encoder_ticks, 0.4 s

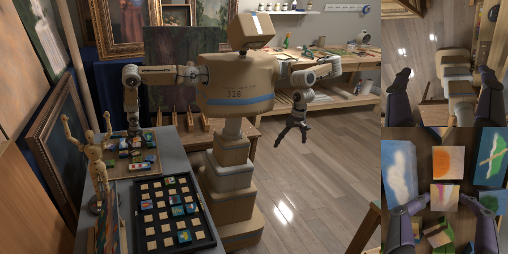R joints 21 98 -130 99 9 -2 -1, -124 -587 771, -19 1 -98, 7 100 -1, 50, tips 0 -33 146, 0 33 147. L joints 110 7 -101 88 -82 20 -100, 395 104 1023, 0 0 -100, 0 -100 0, 126, tips 0 75 146, 0 -74 147. Torso joints 534. Base. Camera 1184 -592 1648, -83 23 -50, 25 97 2
2285,3165,572,3177,2145,2028,2032,50,0,-33,146,0,33,147,3304,2131,899,3046,1111,2273,909,126,0,75,146,0,-74,147,534,0,0,2048

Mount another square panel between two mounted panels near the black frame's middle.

2285,3165,572,3177,2145,2028,2032,31,0,-23,144,0,17,143,3304,2131,899,3046,1111,2273,909,126,0,75,146,0,-74,147,534,0,0,2048
